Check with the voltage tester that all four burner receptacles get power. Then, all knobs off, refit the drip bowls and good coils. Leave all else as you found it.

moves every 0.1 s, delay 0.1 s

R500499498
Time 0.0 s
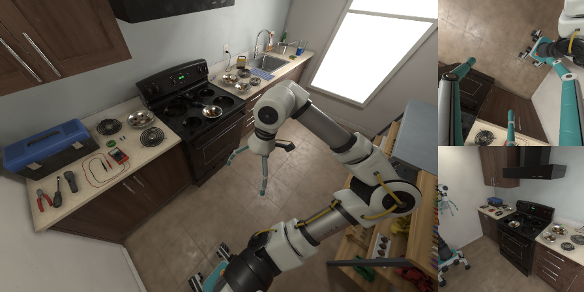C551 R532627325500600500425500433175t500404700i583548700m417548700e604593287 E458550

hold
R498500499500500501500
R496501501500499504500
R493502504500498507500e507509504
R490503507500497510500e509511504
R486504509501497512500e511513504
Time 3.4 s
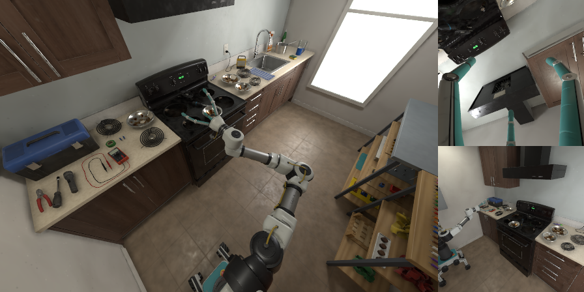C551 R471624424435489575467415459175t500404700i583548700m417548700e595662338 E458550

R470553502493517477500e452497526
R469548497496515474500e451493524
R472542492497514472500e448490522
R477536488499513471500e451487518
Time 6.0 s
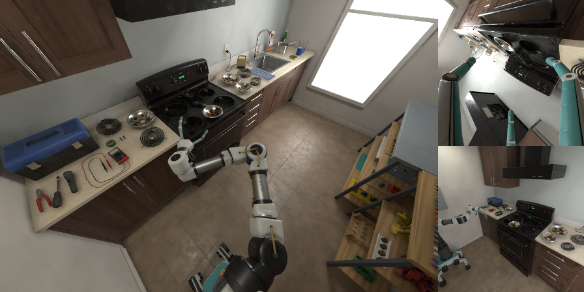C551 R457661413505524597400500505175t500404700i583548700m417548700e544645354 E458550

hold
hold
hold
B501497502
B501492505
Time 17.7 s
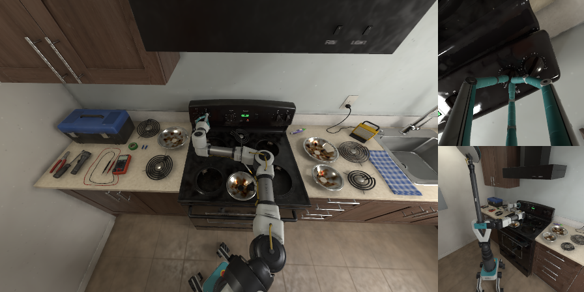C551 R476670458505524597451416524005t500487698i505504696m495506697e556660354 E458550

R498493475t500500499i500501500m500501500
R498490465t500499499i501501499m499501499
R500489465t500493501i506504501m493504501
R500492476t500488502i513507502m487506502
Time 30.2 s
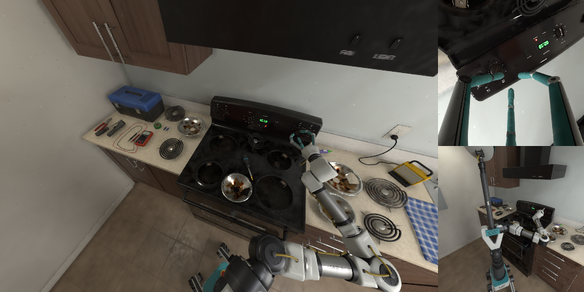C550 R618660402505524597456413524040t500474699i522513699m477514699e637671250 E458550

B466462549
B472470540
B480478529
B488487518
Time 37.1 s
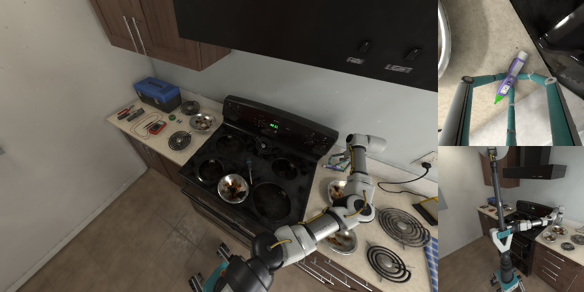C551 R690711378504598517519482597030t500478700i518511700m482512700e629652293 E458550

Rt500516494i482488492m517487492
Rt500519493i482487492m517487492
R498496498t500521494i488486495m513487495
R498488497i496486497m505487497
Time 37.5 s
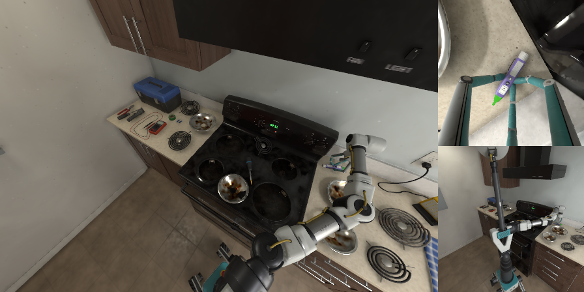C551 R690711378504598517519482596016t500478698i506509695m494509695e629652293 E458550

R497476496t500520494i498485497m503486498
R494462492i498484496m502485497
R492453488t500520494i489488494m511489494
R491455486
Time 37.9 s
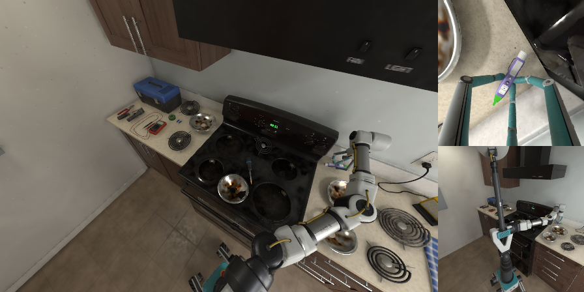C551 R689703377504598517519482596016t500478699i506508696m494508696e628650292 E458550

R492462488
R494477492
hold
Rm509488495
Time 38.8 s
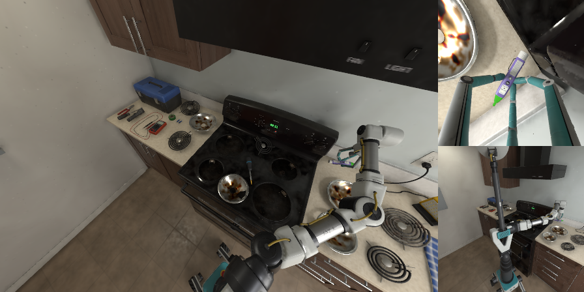C551 R687691373504598517519482597016t500478699i506509696m495509695e629645289 E458550

R446494465494492501500e510495456
R435494460493491502500e507488452
R429495458492489504500e504487457
R426496458491489504500e501486464
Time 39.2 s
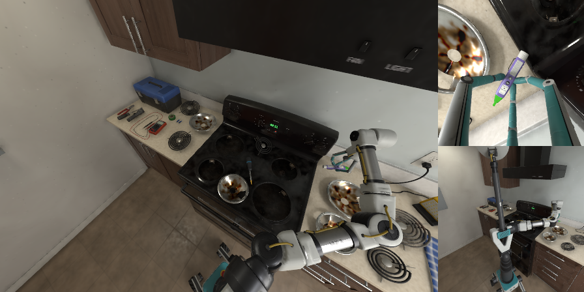C551 R670690363502599511511489599016t500478699i506509696m495509695e632644272 E458550

R425498460490488505500m509487495e498481470
R424499461490488505500
R423500463490487506500
R422502465490487507500
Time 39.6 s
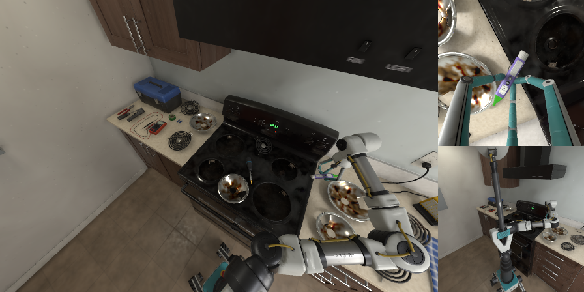C551 R645689349498600501498499600016t500478699i506509696m495509695e633638259 E458550

R422503466489486507500
R422505468489486507500
R421506470489486508500e501501509
R421508473489486509500e501504516
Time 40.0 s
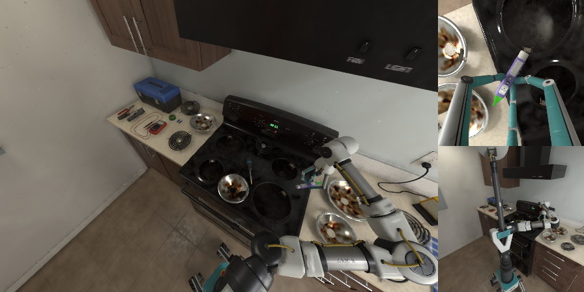C551 R618690337493599488482510598016t500478699i506509696m495509695e632635255 E458550

R420511476489485510500e502506525
R419515481489484510500e501506534
R422520486489484511500i490487495m508486495e501508540
R439531491491488509500e500510538
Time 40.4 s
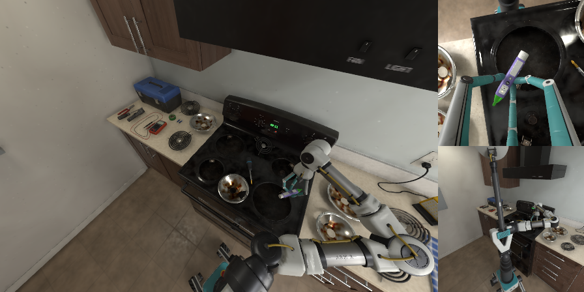C551 R594694329487596476467519592016t500478699i506509696m495509695e633636261 E458550

R460540496493492507500e500511529
R482540499497496505500i489488494m510489495e500510516
R495532501499498503500
R502520501
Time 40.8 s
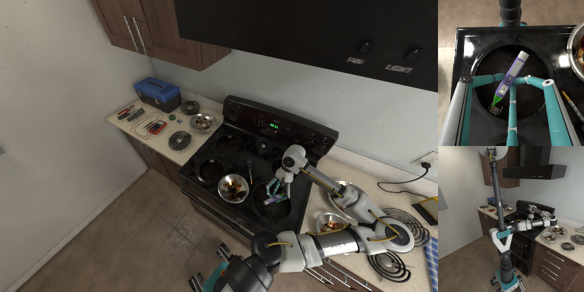C551 R574707325483592464452524584016t500478699i505509696m494509696e633640271 E458550

R504511501
R503504501
hold
hold
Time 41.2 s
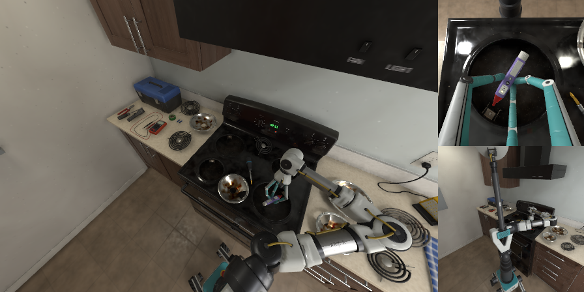C551 R575712326482591464451524584016t500478699i505509696m494509696e633640271 E458550

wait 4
R501499499
hold
hold
hold
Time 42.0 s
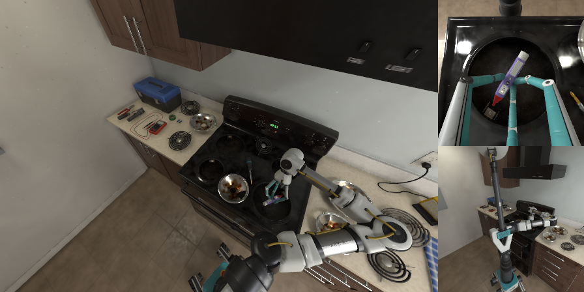C551 R575713326482591464451523584016t500478699i505509696m494509696e633640271 E458550

R499487499
R499474499
R495459501501499500500
R489450503501497501500e494484511
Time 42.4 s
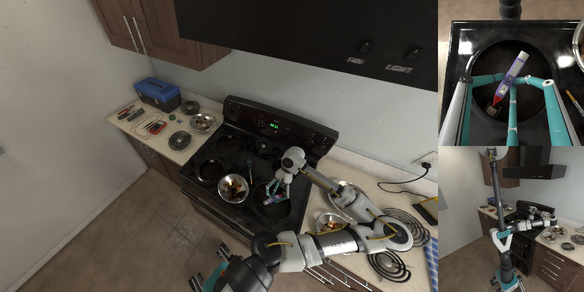C551 R575709326482591464451523584016t500478699i505509696m494509696e633640271 E458550

R475444510501493503500e491479523
R461443516502489506500e486475536
R448448523503485508500
R441454526504483509500
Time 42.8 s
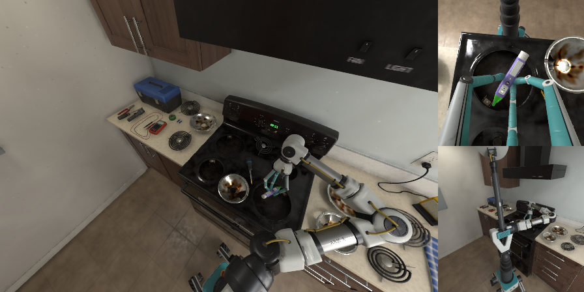C551 R569692329482592465445520581016t500478699i505509696m494509696e630633277 E458550

R436461528504482509500e477508570
R433468529505481509500e472514573
R435478528505482509500
R439486526505483509500
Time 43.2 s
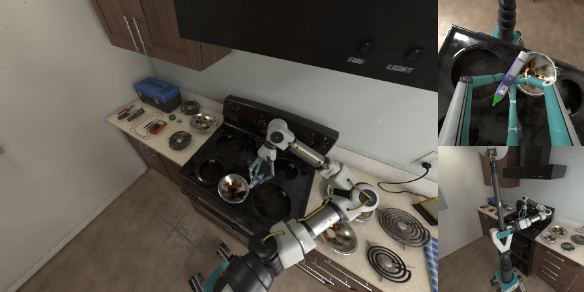C551 R545676341480592466425509566016t500478699i505509696m494509696e623634300 E458550

R450492521503486508500
R466495514502491506500
R480498507502495504500
R490498503i490487494m510488494
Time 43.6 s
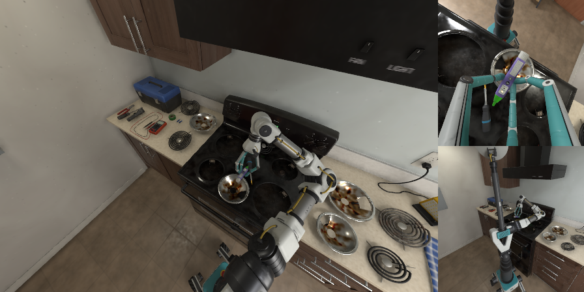C551 R529674348478591466416500554016t500478699i505509696m494509696e611650323 E458550

R494499501501498502500e501489496
R493500503500498502500e506468488
R489500503501497501500e505452485
R486497503502496501500e499456491
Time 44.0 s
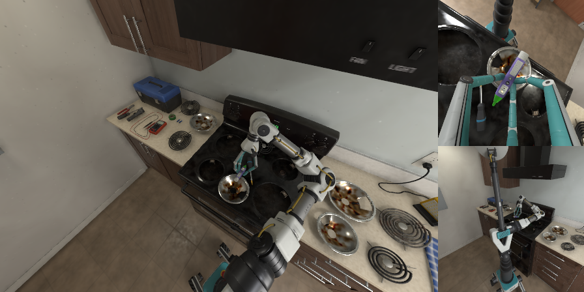C551 R527675349477591466414497552016t500478699i505509696m495509695e609650324 E458550

R485498503502496501500e494474499
R488500504e495492503
R491500503501498502500e495496504
R491500503501498502500e495494503
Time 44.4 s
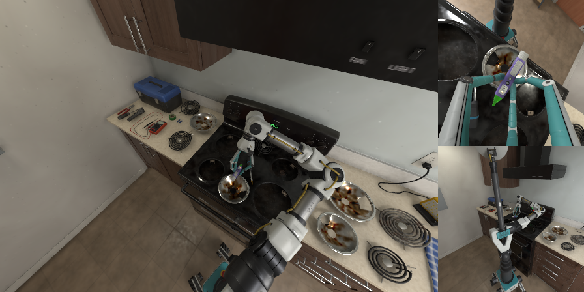C551 R523675351478592466412496548016t500478699i505509696m495509695e609636322 E458550

R491500503501497502500e495494503
R490500503e494493503
R491499503501498501500e494495504
R491500503501497501500e494493503
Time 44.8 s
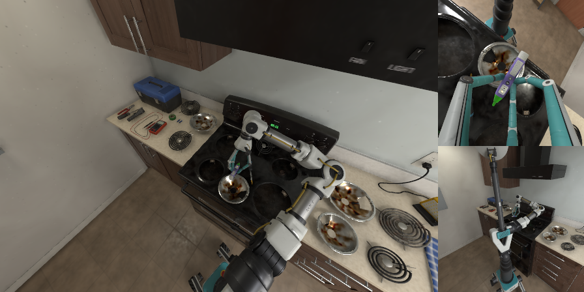C551 R519675352477591466411494545016t500478699i505509696m495509695e607633323 E458550

R480504507502494503500
R464512515504490505500
R448521522505486507500
R440530526506483508500
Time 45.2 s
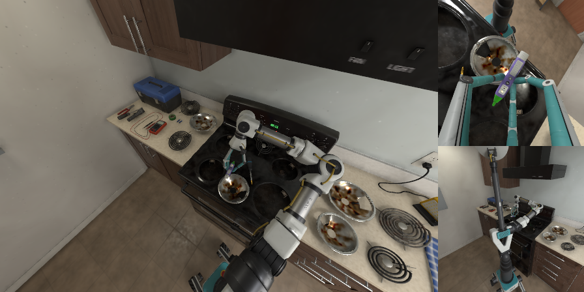C551 R511678356477591467408490537016t500478699i505509696m495509695e602626325 E458550

R440539526506483508500
R445547525506484508500
R454553521505487507500
R470555515503492506500
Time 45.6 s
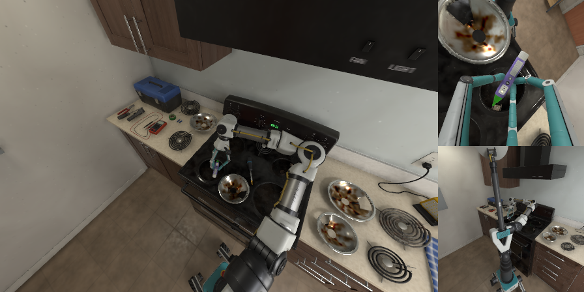C551 R491692366476592468403481517016t500478699i505509696m495509695e585617333 E458550

R484550510502496504500
R495539506
R499526504
R500515503
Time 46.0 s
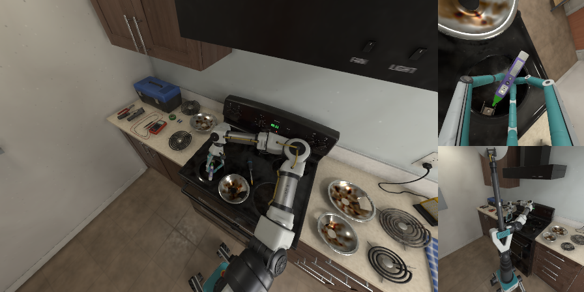C551 R485708370474591468403477511016t500478699i505509696m495509695e577621339 E458550

R501507503501500500500
hold
hold
hold
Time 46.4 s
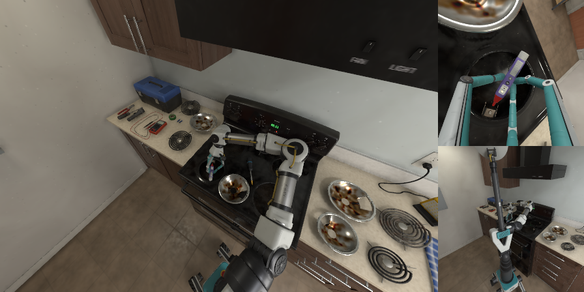C551 R486712371474591468403476511016t500478699i505509696m495509695e576622340 E458550

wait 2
R500487498i491486494m509487495
R500475500
R503462507501502500500
R509460517502504501500
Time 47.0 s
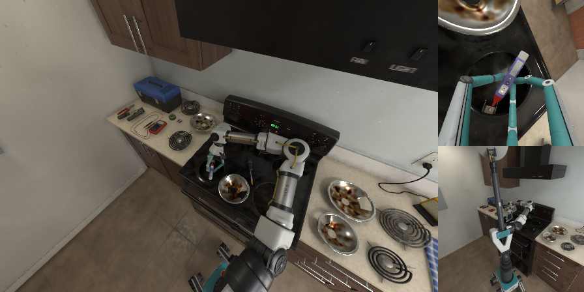C551 R486707371474591469403476511016t500478699i505509696m495509695e576621339 E458550

R519472536504508502500
R529486553506512503500
R535498565507515503500
R537502570507516504500
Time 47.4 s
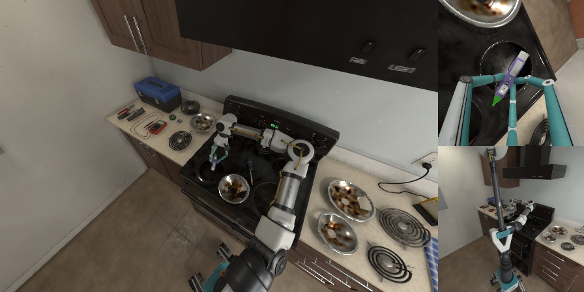C551 R492698385469592476406473519016t500478699i505509696m495509695e580621338 E458550

R536503570507516504500
R536503569508516505500
R536503568508515505500
R534505565507514505500
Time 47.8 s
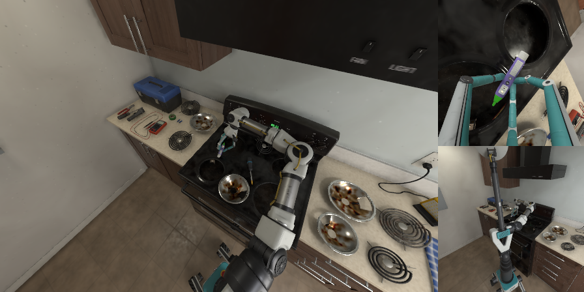C551 R503700408462591488411467533016t500478699i505509696m495509695e582626339 E458550

R526518550505511504500
R516532533504507502500
R507535516
R503528507502502500500
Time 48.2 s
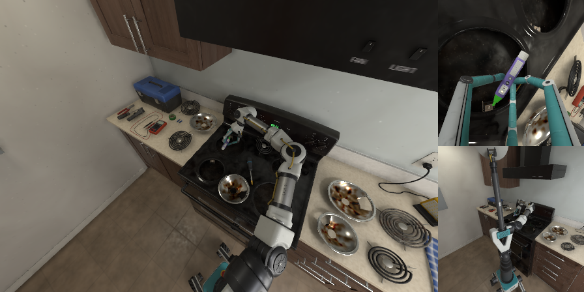C551 R512707428456590499419460543016t500478699i505509696m495509695e578630342 E458550

R500517503
R500509502
R500503501
hold
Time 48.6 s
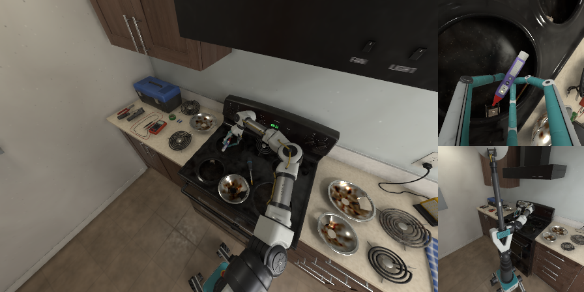C551 R513714431456590501419460543016t500478699i505509696m495509695e577633343 E458550

hold
R500498497
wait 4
R501497497
R501497496
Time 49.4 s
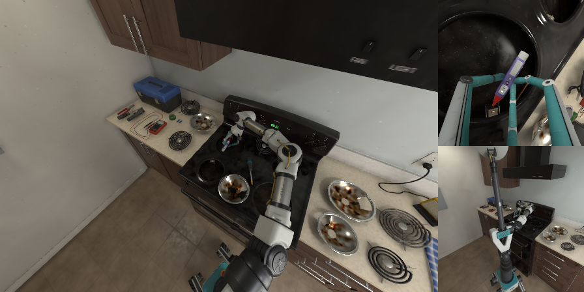C551 R513715431456590501419460543016t500478699i505509696m495509695e577634344 E458550

hold
R500498497
hold
hold
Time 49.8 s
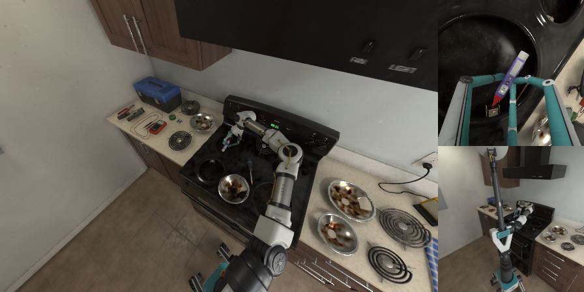C551 R513714431456590501419460543016t500478699i505509696m495509695e577634343 E458550

R500485497e494495501
R500471497
R502453494
R505443489500501500500
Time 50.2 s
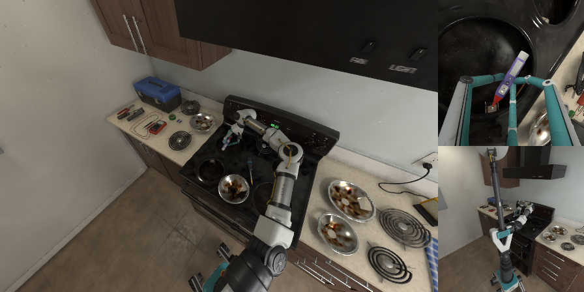C551 R513709430456590501419460543016t500478699i505509696m495509695e577632343 E458550

R511434479499503500500
R517429470498505500500
R523426462497506499500
R527427459497507499500
